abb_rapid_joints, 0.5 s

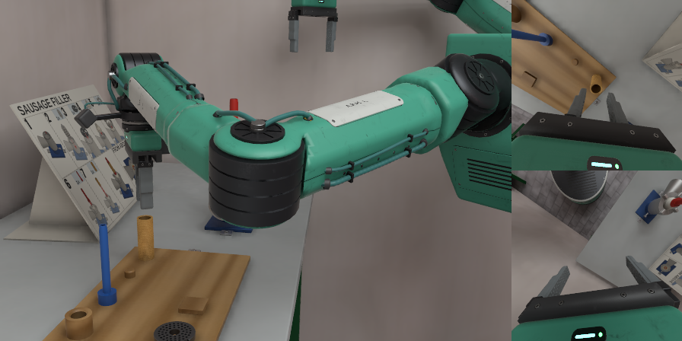R joints 123 4 -96 70 -58 98 -113, 573 75 370, 0 0 -100, 0 100 0, 110. L joints -38 80 50 107 85 -103 -99, 406 614 121, -1 0 -100, 95 -30 -1, 40. Torso joints 594. Camera -384 981 393, 77 -59 -25, -61 -80 2
T_ROB_R: MoveAbsJ [122.6,3.8,-95.7,69.9,-58.3,97.9,-113.4], vmax, fine, tool0;
T_ROB_R: g_MoveTo 110.0;
T_ROB_L: MoveAbsJ [-38.5,79.5,50.1,106.7,85.0,-103.2,-98.8], vmax, fine, tool0;
T_ROB_L: g_MoveTo 40.2;
Set_torso [594.0];

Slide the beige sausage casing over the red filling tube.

T_ROB_R: MoveAbsJ [122.5,3.8,-95.8,69.9,-58.3,97.8,-113.3], vmax, fine, tool0;
T_ROB_L: MoveAbsJ [-38.5,79.3,49.6,106.6,84.6,-102.9,-99.0], vmax, fine, tool0;
